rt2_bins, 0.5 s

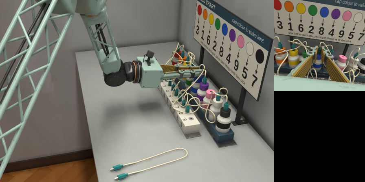R 626 -772 999, 0 -99 -13, -100 0 0, 14. Base. Camera -421 -276 1630, 82 -20 -54, -24 -97 -1

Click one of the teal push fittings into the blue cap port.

0 128 128 128 129 127 128 213 128 128 128
